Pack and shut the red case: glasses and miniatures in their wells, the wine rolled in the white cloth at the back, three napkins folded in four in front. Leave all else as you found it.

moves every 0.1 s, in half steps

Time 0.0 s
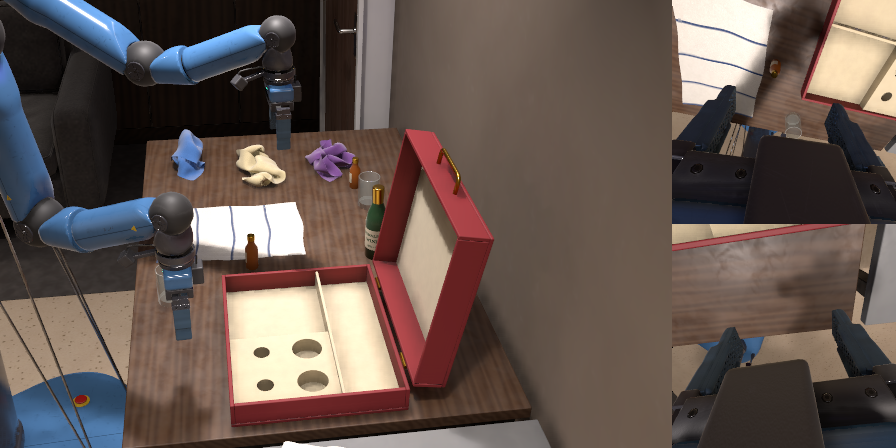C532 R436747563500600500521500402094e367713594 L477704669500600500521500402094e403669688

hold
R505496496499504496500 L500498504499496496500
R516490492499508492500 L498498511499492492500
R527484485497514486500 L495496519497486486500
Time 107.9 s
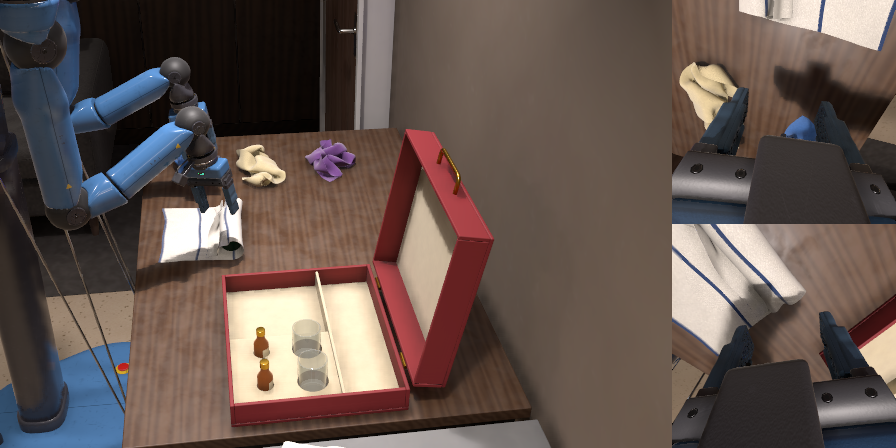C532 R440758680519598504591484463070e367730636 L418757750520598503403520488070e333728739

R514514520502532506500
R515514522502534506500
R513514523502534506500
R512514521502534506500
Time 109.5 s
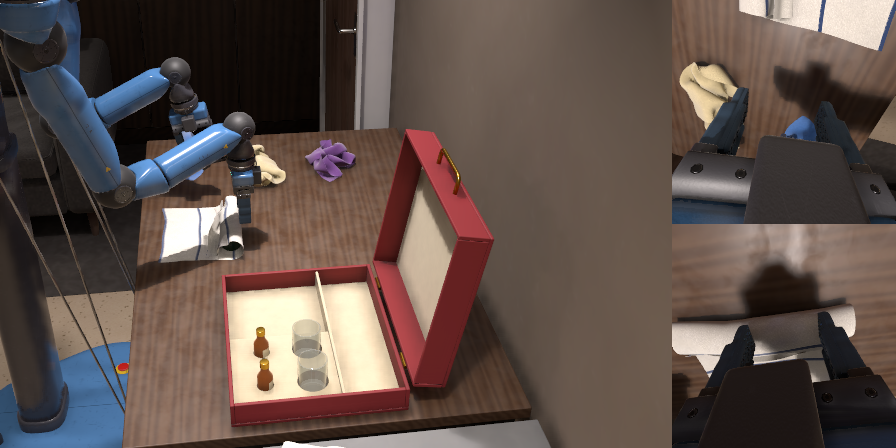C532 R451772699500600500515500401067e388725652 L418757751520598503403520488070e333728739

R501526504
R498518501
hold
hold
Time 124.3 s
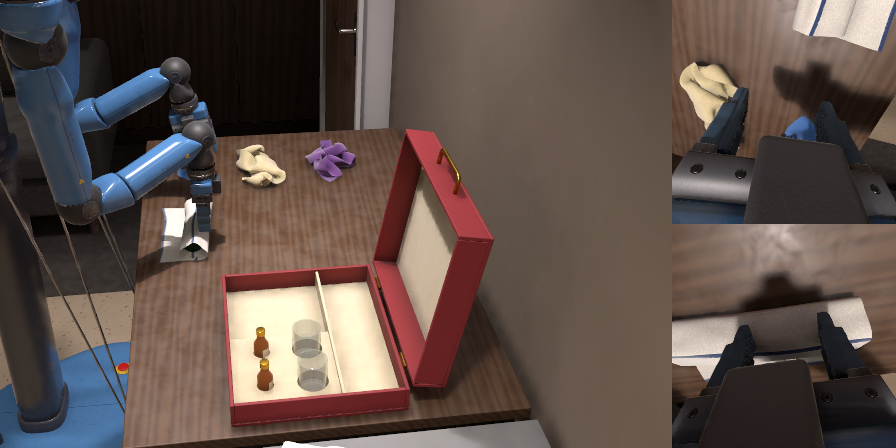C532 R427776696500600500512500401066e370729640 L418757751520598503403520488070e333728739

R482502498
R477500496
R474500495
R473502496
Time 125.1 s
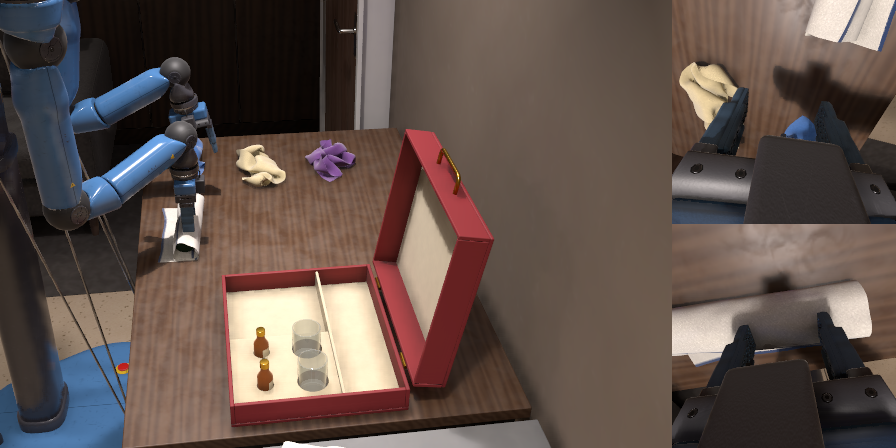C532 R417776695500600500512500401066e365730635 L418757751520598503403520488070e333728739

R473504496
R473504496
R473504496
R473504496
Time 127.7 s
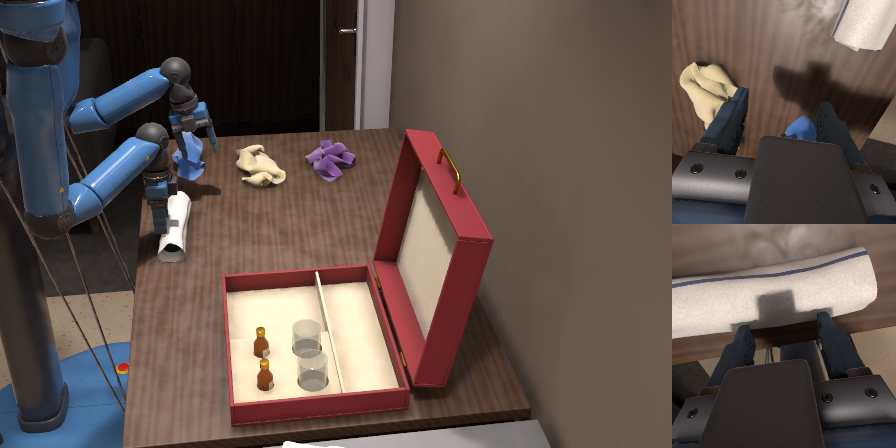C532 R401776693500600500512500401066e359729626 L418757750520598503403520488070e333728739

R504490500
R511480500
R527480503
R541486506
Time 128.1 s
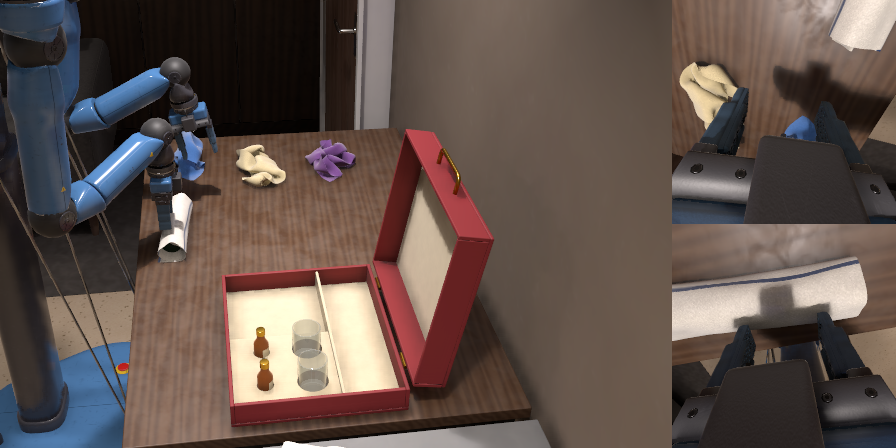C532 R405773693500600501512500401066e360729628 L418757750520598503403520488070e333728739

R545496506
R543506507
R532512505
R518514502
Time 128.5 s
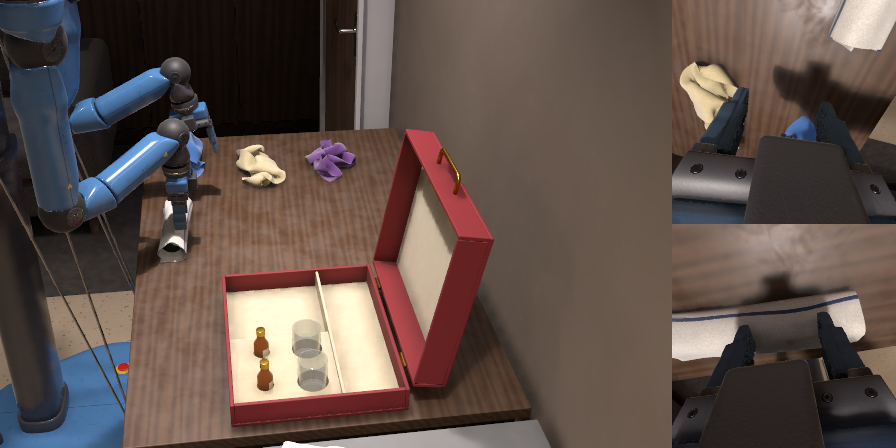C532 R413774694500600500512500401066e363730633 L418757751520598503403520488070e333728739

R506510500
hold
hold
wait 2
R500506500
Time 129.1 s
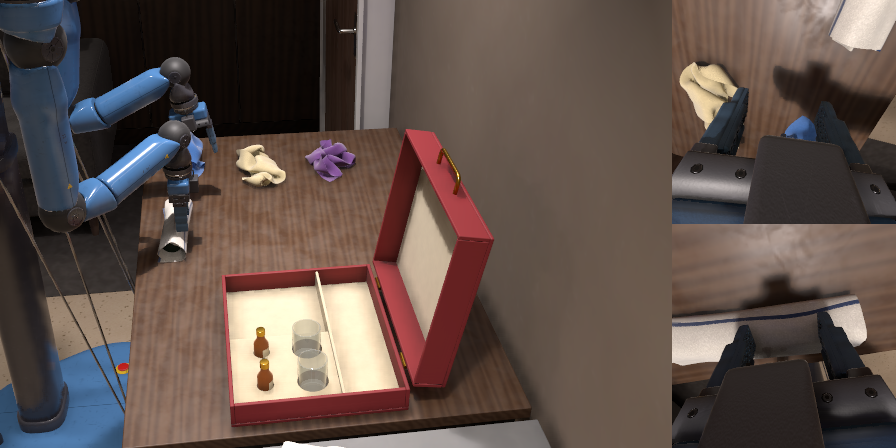C532 R414775694500600500512500401066e363730633 L418757751520598503403520488070e333728739

R497510499
R489508498
R481506496
R477506496
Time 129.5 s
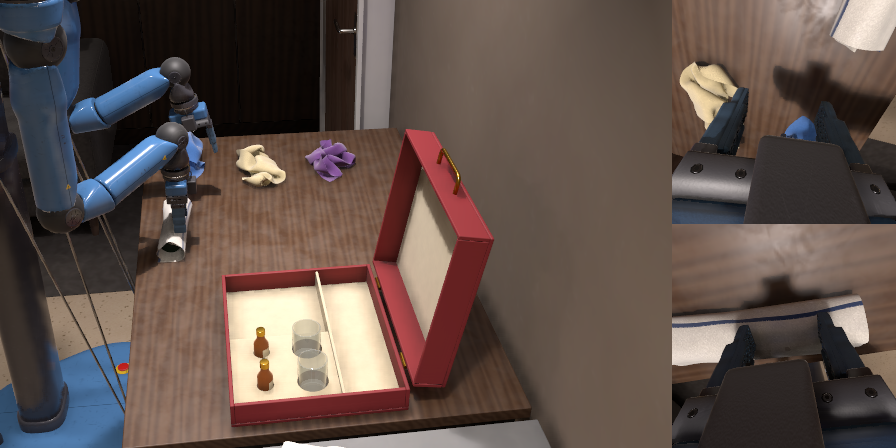C532 R412776694500600501512501401066e362730632 L418757750520598503403520488070e333728739

R474506495
R474508495
R474508495
R474510493
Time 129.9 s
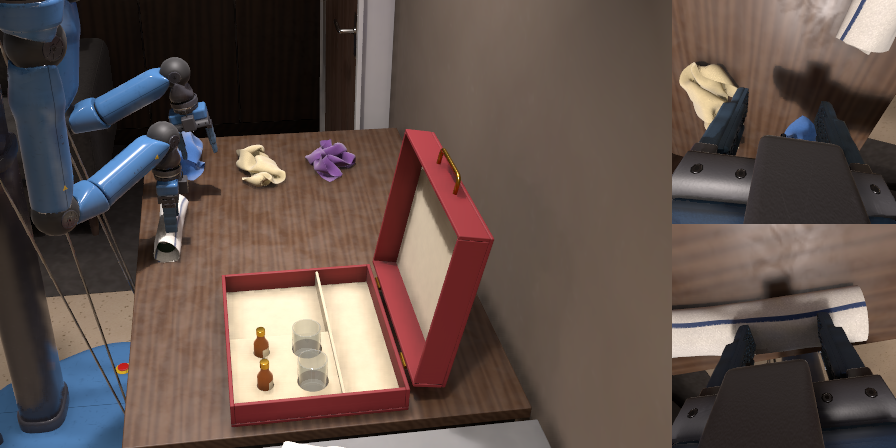C532 R407776694500600500512500401066e361729629 L418757751520598503403520488070e333728739

R474510493
R474510493
R474510493
R474510493
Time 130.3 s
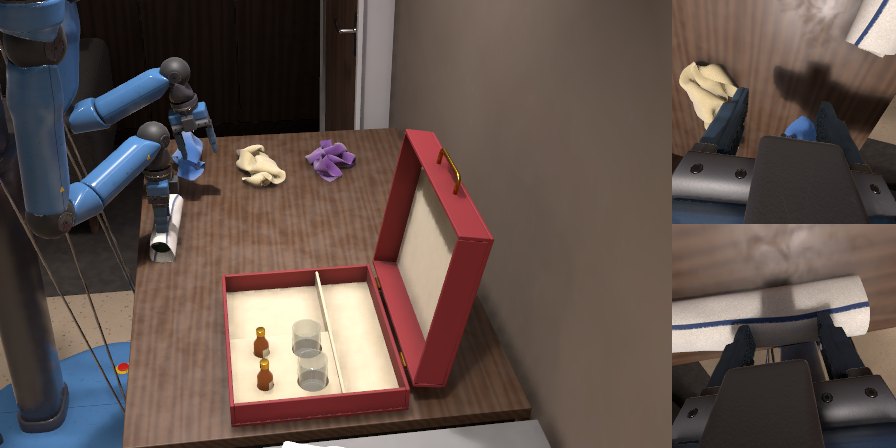C532 R401775693500600500512500401066e359729626 L418757751520598503403520488070e333728739

R474510495
R481510495
R487510494
hold
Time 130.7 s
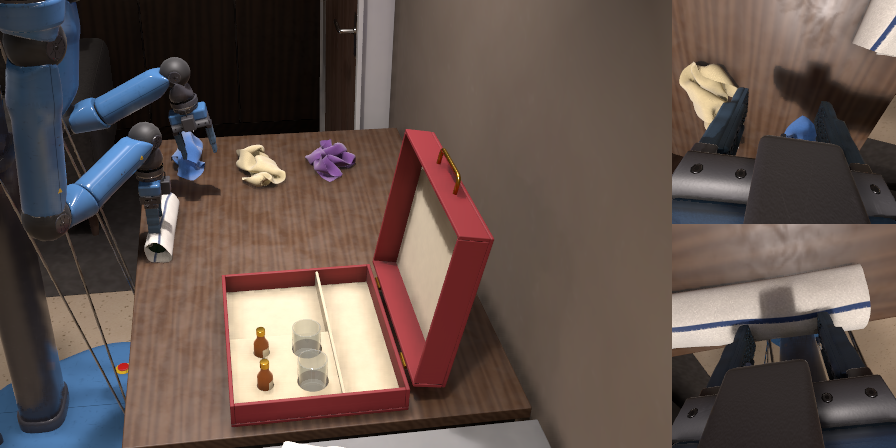C532 R397776693501600501513500401066e358729623 L418757751520598503403520488070e333728739

R499510496
hold
hold
R499500496
R499490496500498500503
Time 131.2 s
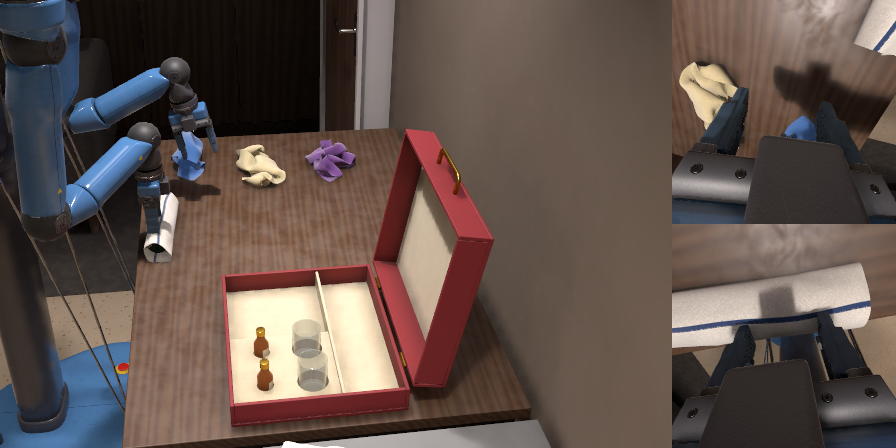C532 R396775692500600500513500401066e358729623 L418757751520598503403520488070e333728739

R502484499500490500500
R503484501500478500505
R501490504500470500500
R501494504500466500500
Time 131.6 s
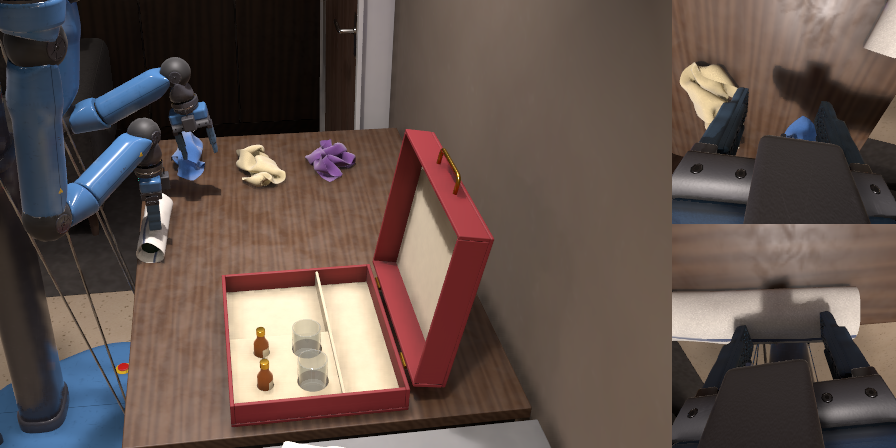C532 R397773692500600501527500404071e358729624 L418757750520598503403520488070e333728739

R501496504500464500500
R501496504500464500504
R501498504500464500500
R501498504500462500500
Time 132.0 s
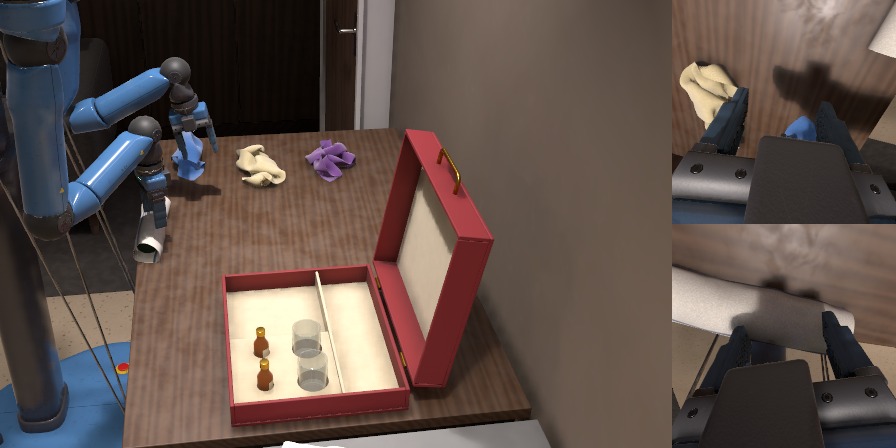C532 R397772693500600501552500415075e359729624 L418757750520598503403520488070e333728739

R501498504500464500500
R503496503500464500503
R503496503500464500500
R501498504500464500500
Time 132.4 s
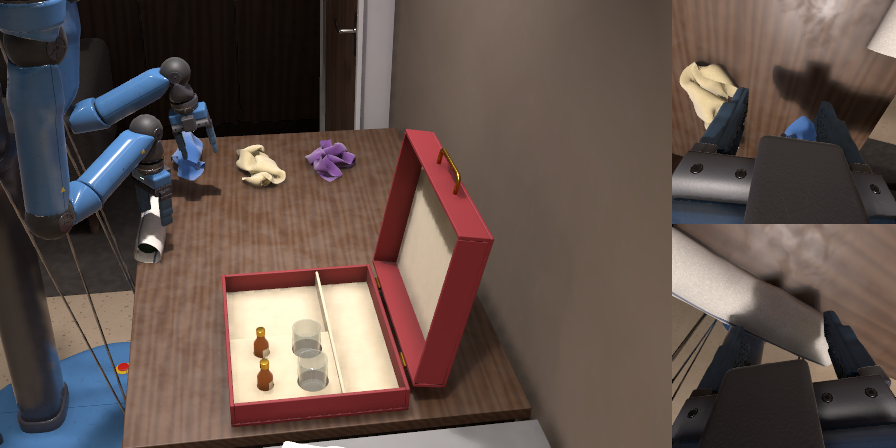C532 R398771694500600501574501433078e359729625 L418757751520598503403520488070e333728739

R501498502500464500500
R501496502500464500504
R501496504500464500500
R501498504499464498500
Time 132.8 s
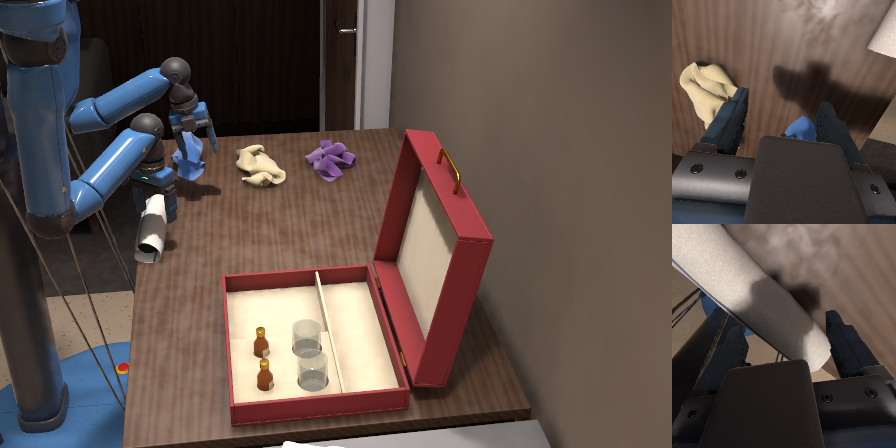C532 R398771695500600501588501453082e360729626 L418757750520598503403520488070e333728739

R503498503499464498500
R503496503500464500504
R501496504500464500500
R501498504500464500500
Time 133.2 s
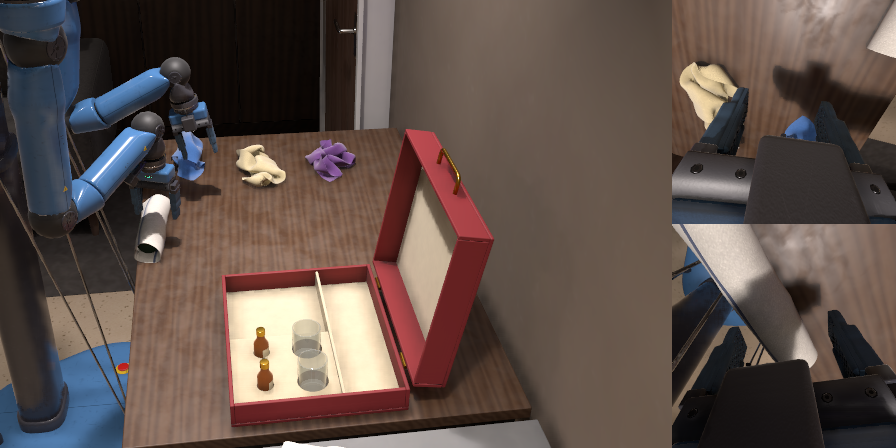C532 R398770695500600501599500483086e360729627 L418757750520598503403520488070e333728739

R501506502500464500500
R500512500500466500500
R500514500500472500500
R500510500500480500500
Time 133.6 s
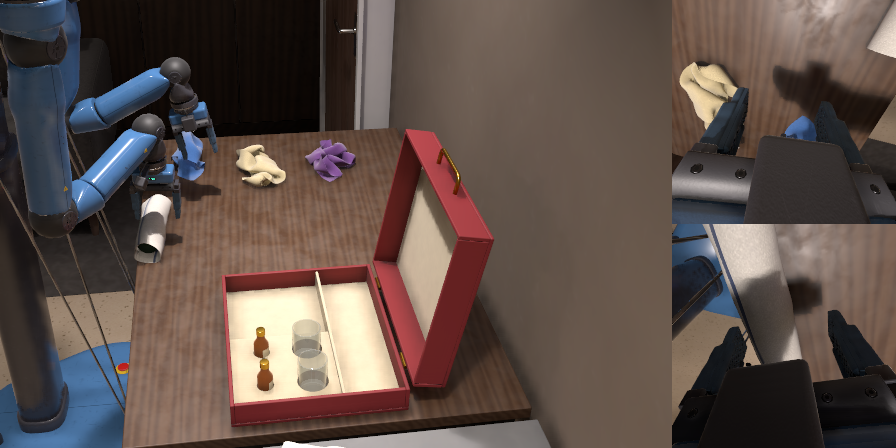C532 R399772696500600500600500508086e360729627 L418757751520598503403520488070e333728739

hold
R500502500
hold
hold
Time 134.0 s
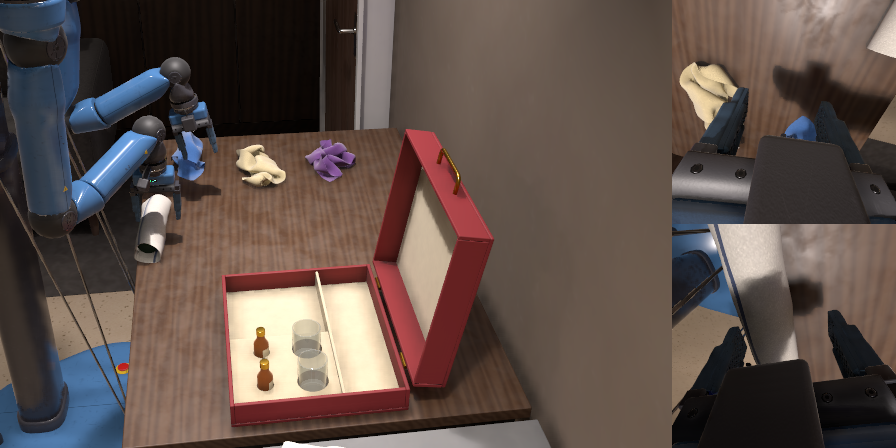C532 R399773696500600500599500512086e360729627 L418757750520598503403520488070e333728739

R491500499500500496503
R480502497501500491506
R473506496501500487500
R473512496503500486505
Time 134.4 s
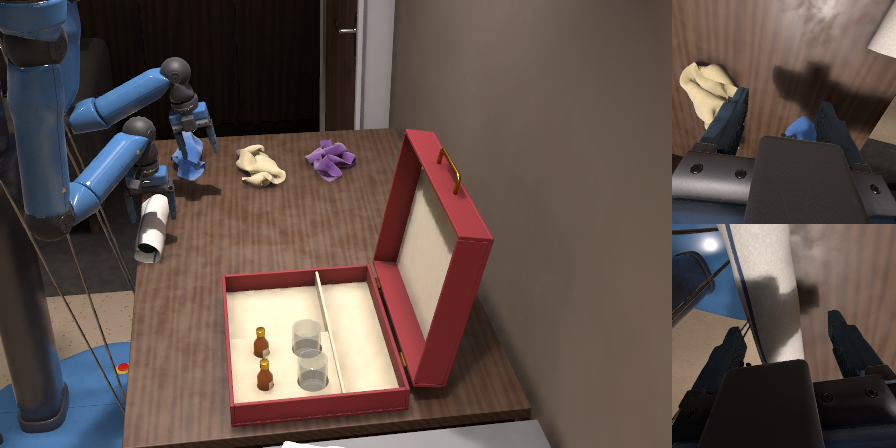C532 R395774695506600501599494512086e359729623 L418757751520598503403520488070e333728739

R482524498503500490500
R496538500
R503544501
R503542501
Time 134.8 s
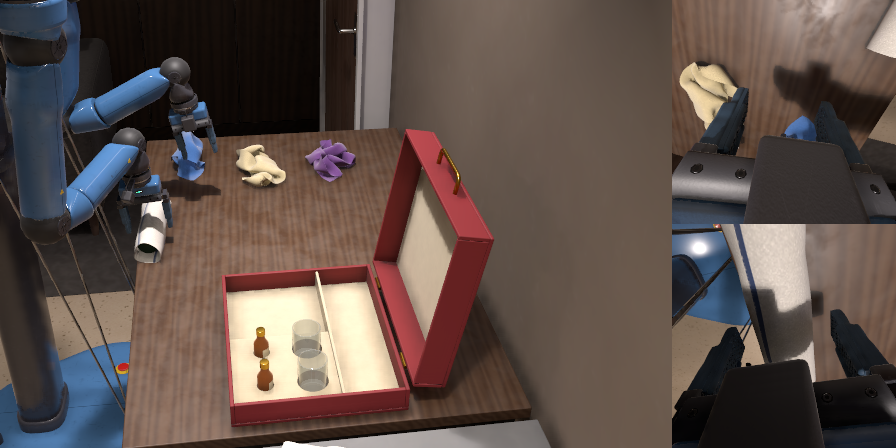C532 R393781695510599502599489512091e359728619 L418757750520598503403520488070e333728739

R502534499
R499522498
R499510498
R500502500
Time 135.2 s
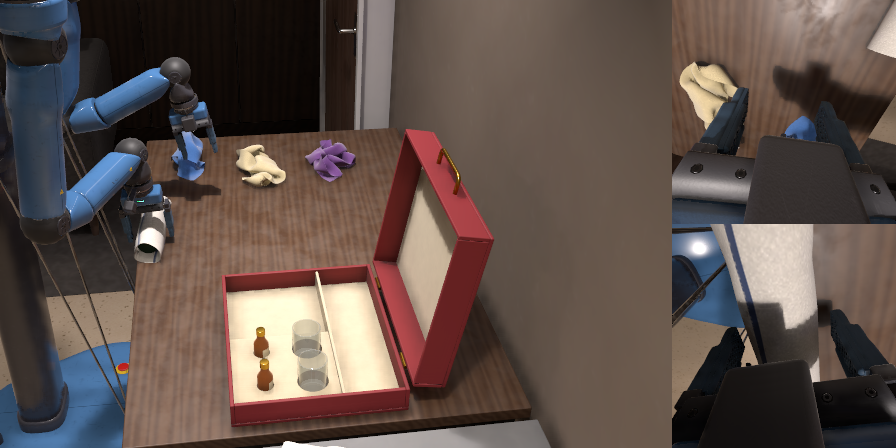C532 R393786695510599502599490512091e359728619 L418757751520598503403520488070e333728739

hold
hold
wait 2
R501500502
hold
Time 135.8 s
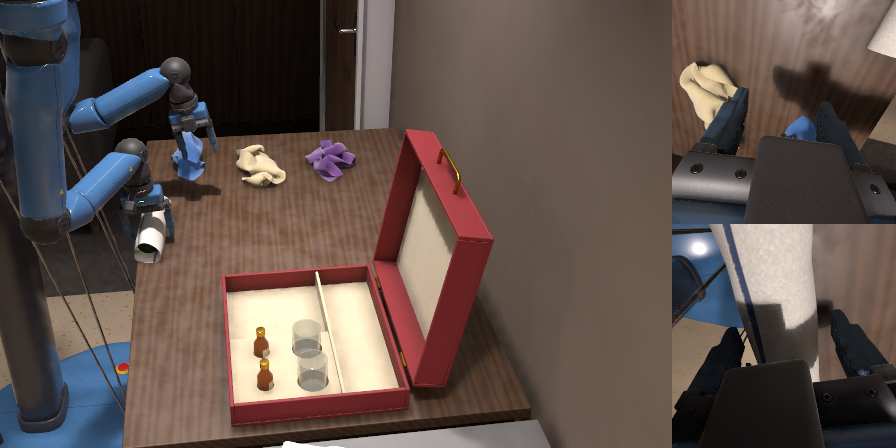C532 R393787695510599502599490512091e359728619 L418757750520598503403520488070e333728739

hold
hold
R498500501500500500489
hold
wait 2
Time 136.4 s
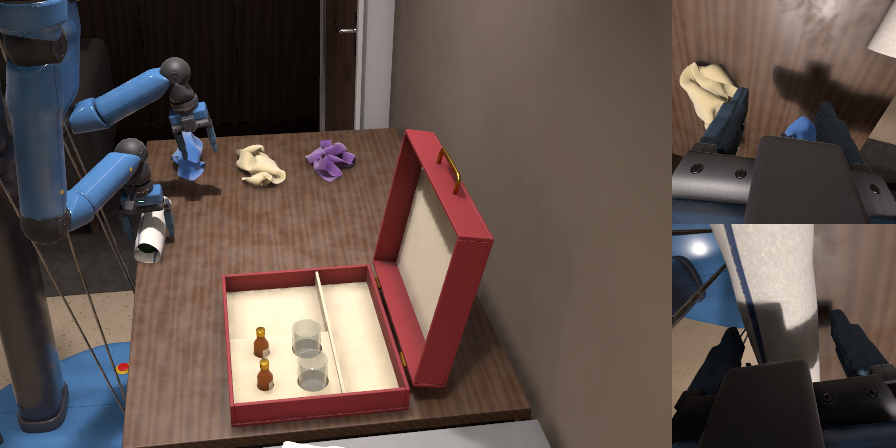C532 R393787695510599502599490512090e359728619 L418757750520598503403520488070e333728739

hold
hold
R500498500500500500490
hold
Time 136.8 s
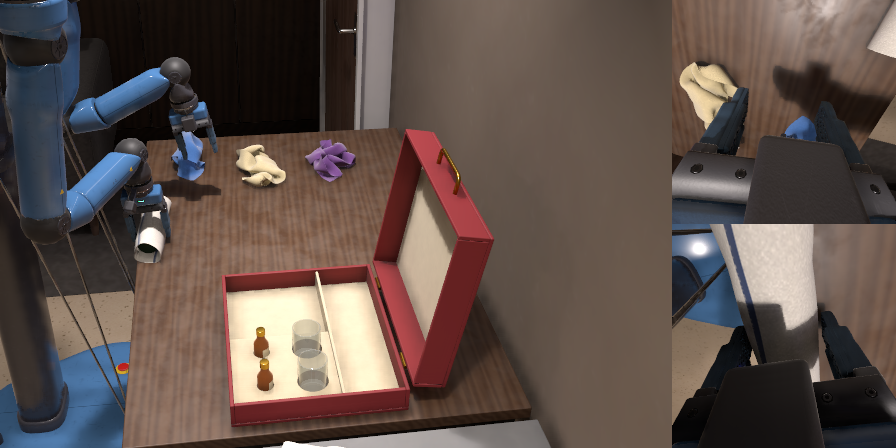C532 R393787695510599502599490512073e359728619 L418757750520598503403520488070e333728739

hold
hold
R500500500500500500490
hold
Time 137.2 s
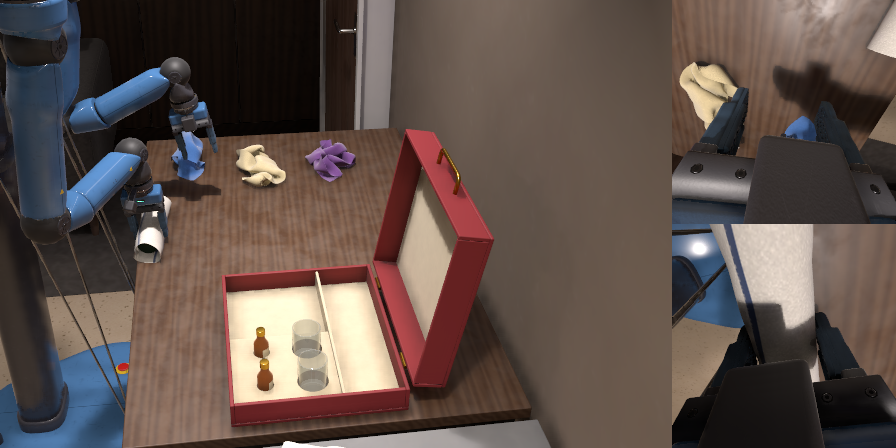C532 R393786695510599502599490512060e359728619 L418757750520598503403520488070e333728739

hold
hold
R500500500500500500490
hold
hold
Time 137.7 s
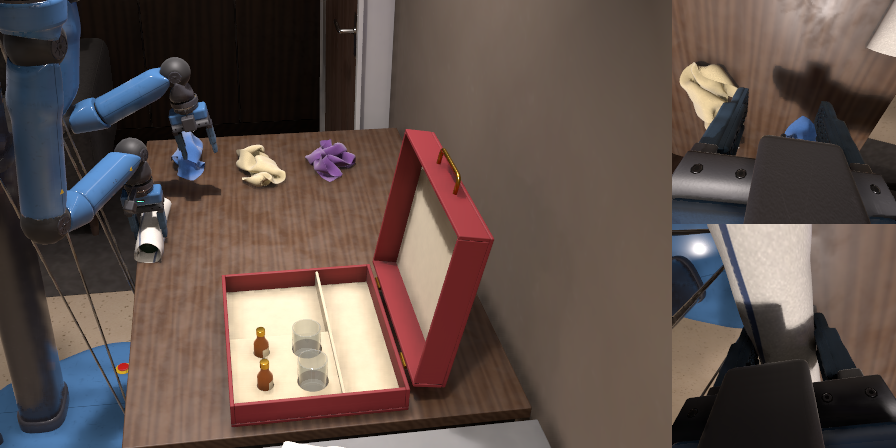C532 R393786695510599502599490512056e359728620 L418757751520598503403520488070e333728739

hold
R499500498500500500490
R499500498500500500490
R500500500500500500490
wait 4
R502488499
R506474500
R518460502
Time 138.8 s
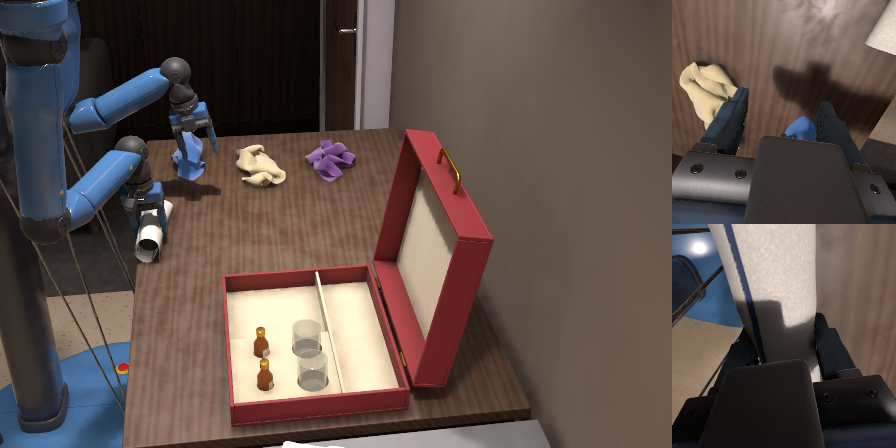C532 R394784695510599502599490512056e359728620 L418757750520598503403520488070e333728739

R527452504
R534452506
R539456506
R540458504
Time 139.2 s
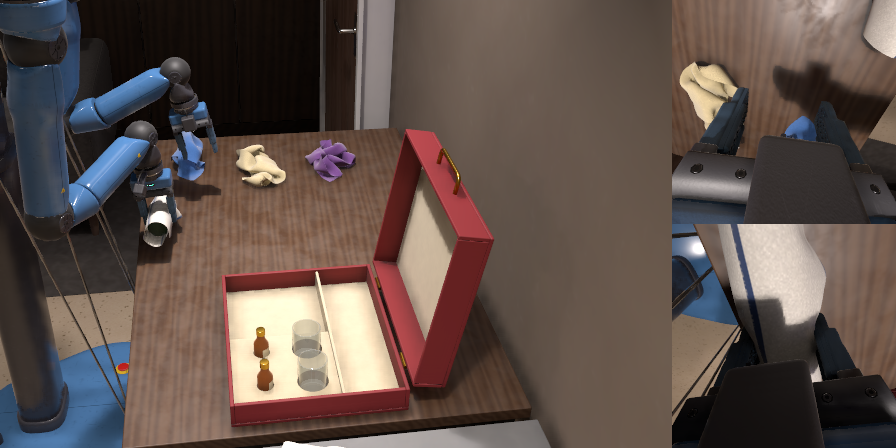C532 R400776696510599502599490512056e359729625 L418757750520598503403520488070e333728739

R538460504
R529468504
R520476503
R510486503
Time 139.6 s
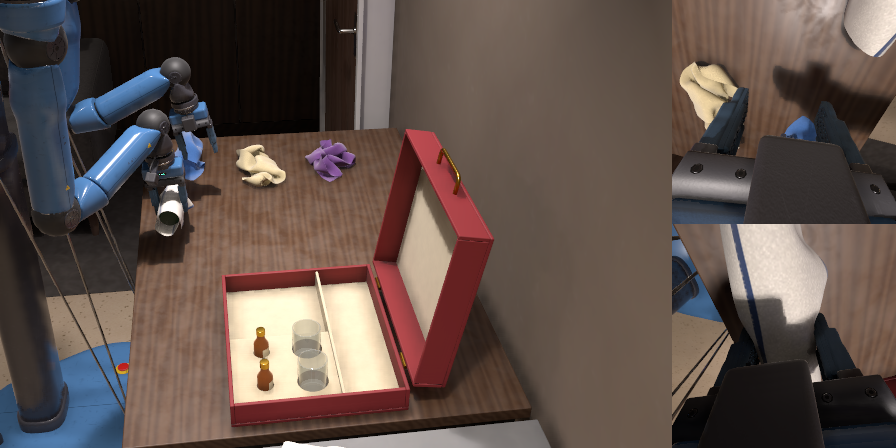C532 R408768697510599502599490512056e362730630 L418757751520598503403520488070e333728739

R503494501
hold
hold
hold
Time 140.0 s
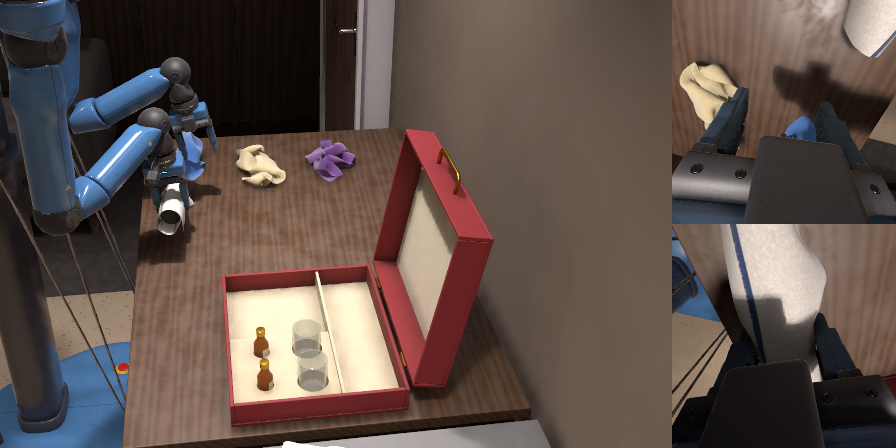C532 R408768697510599502599490512056e362730630 L418757751520598503403520488070e333728739

hold
hold
R516496492
R533494481
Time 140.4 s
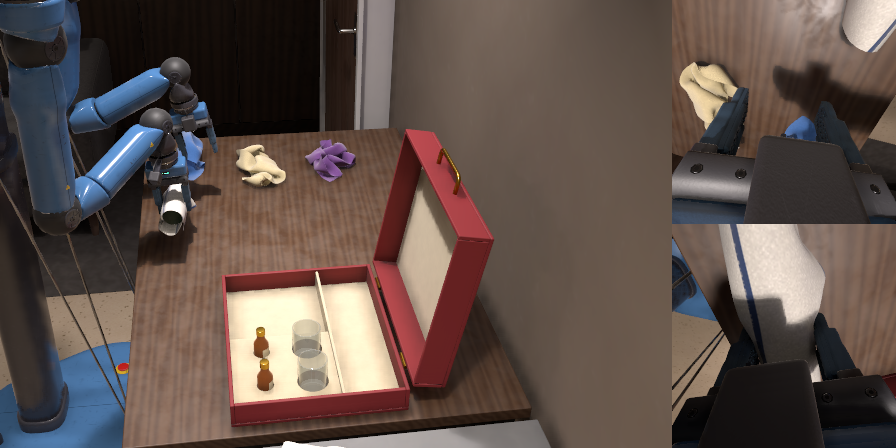C532 R411768696510599502599490512056e362730630 L418757751520598503403520488070e333728739

R550492470
R563492463499500498500
R568494461
R568492461
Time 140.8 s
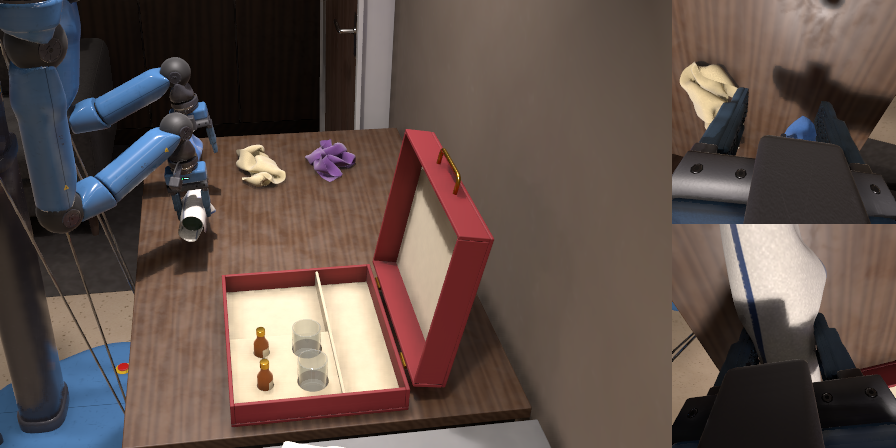C532 R424767688510599502599489512056e362730633 L418757750520598503403520488070e333728739

R567492461
R566492459
R568492461501500497500
R568492461
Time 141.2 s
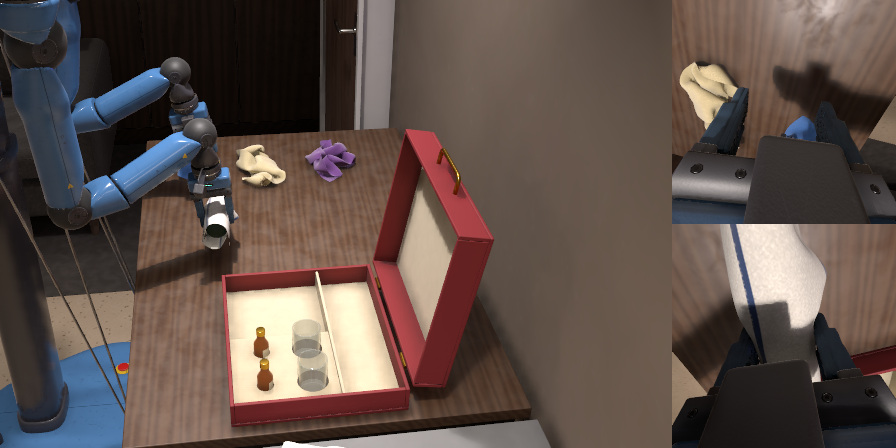C532 R439766679511599502599489512056e367730636 L418757751520598503403520488070e333728739

R568492461499500498500
R566492459
R566492459
R566492459
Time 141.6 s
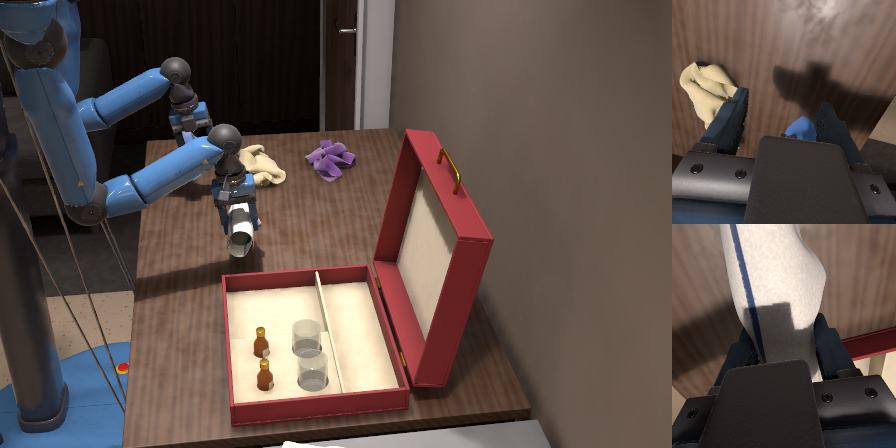C532 R453765671511599502599489512056e375729639 L418757750520598503403520488070e333728739

R566494459501500497500
R565494458500500496500
R564494456
R564496454499498498500
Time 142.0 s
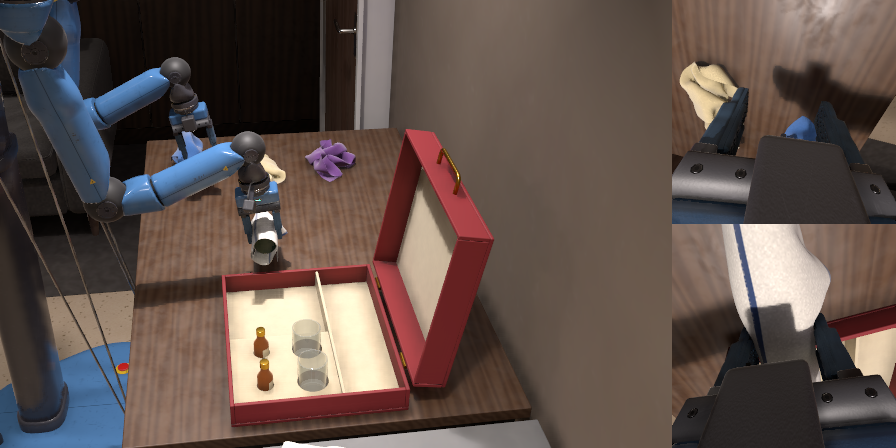C532 R467764661513599502598487512056e385727640 L418757750520598503403520488070e333728739

R564496454501498497500
R562496455500500496500
R562496455
R564496454499498498500
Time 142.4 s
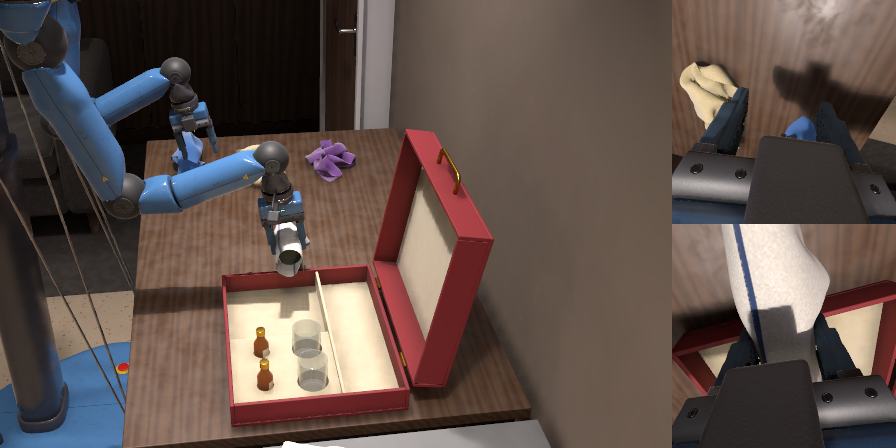C532 R483765650514599502598485513056e396724639 L418757750520598503403520488070e333728739

R564494456501498497500
R562494455
R561496453500500496500
R558496450
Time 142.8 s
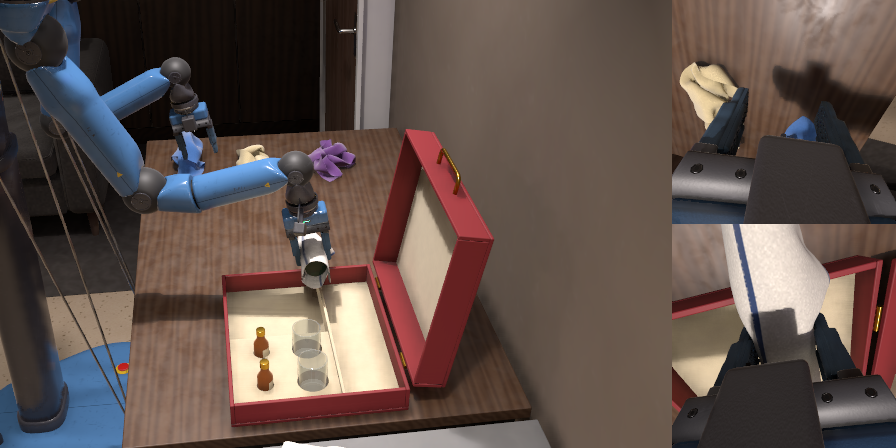C532 R497765639516599503598483514056e407719636 L418757750520598503403520488070e333728739

R552496446499498498500
R549498443
R543500438
R539498434
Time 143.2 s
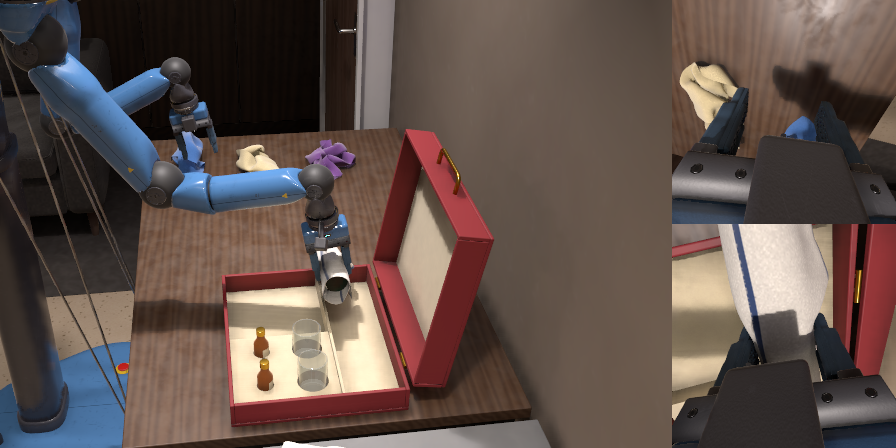C532 R508765626516599503597483515056e417713631 L418757750520598503403520488070e333728739

R536498432
R535498431
R535498431
R534498433
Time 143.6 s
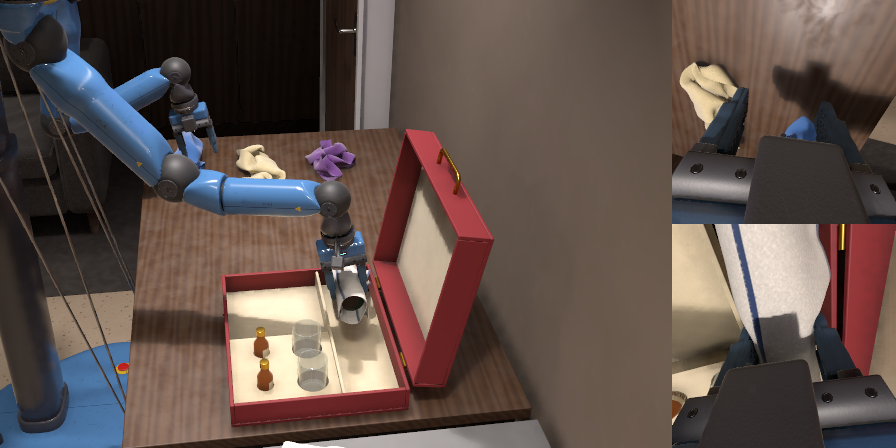C532 R516766611516599503597483515056e426705624 L418757750520598503403520488070e333728739

R525498449
R517498466
R508496482
hold
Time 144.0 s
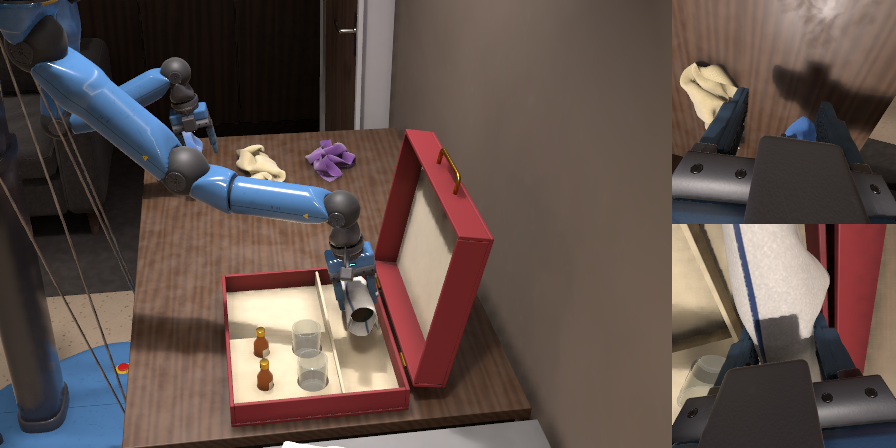C532 R520766604517599503597483515056e432698620 L419757750520598503403520488070e333728739

hold
hold
hold
hold
hold
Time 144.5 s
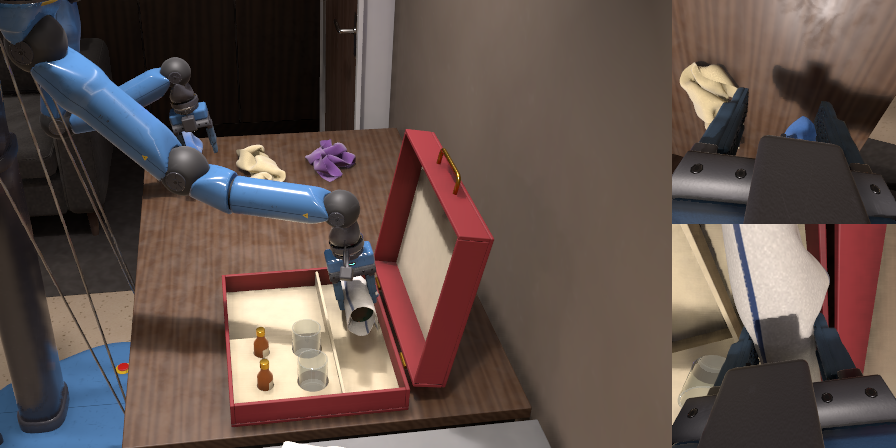C532 R519766604517599503597483515056e432698620 L418757750520598503403520488070e333728739

R498502501e498508501 L498506501e500506500
R498516501e498524501 L498520501e500520500
R498532501e498538501 L498536501e498536501
R500544500e500542500 L500546500e497542499
